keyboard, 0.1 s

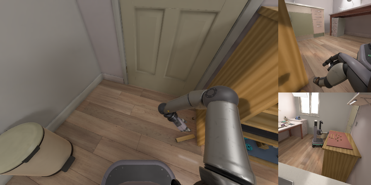R 308 599 255, 75 64 17, 23 0 -97, 25, tips 13 13 105, 13 65 106, 6 36 62, -8 33 56. Base. Head 0 48. Camera 927, 0 74 67, 100 0 0

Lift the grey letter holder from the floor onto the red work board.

> f8
